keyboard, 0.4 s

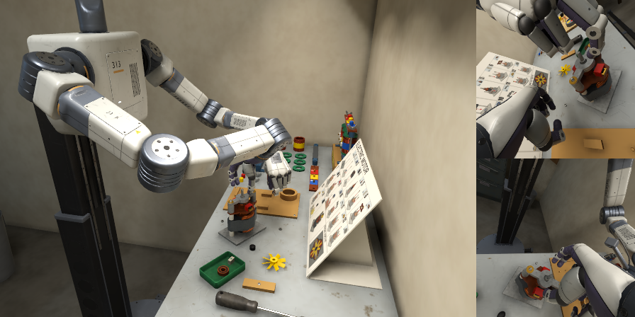R 8 472 891, -4 100 2, -62 -4 78, 55, tips 15 12 124, 24 82 126, 6 82 126, -10 40 64, -21 39 58. L 113 540 968, 4 100 1, -20 0 98, 11, tips 17 -28 106, 18 -66 108, 6 -44 74, -10 -40 66, -22 -39 60. Base. Camera 644, 0 39 92, 100 1 0

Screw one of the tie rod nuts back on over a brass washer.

R> a16 r33 s46 k1 e24 l1 x1 thumb 0 1 0 ring 0 0 1 little 0 0 1 L> d26 f48 s51 e11 l1
